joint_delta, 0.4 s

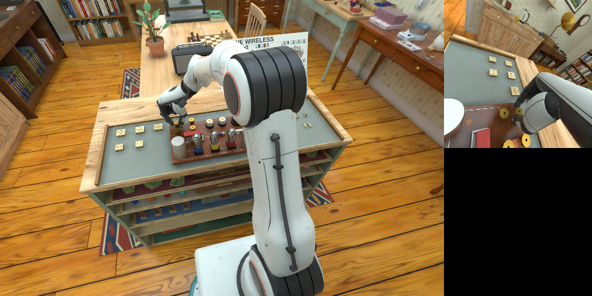R joints -6 27 94 31 48 -88, 682 187 60, -2 1 -100, 59 81 0, 5, tips 15 49 176, 24 86 176, 9 64 89, -14 61 79, -31 59 72. Torso joints 461. Base. Camera 16 140 673, 62 -14 -77, -23 -97 0

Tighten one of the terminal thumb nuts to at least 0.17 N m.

R500500500499499502508t501494500i500506500m500500501r500500500l500500501 B500500500
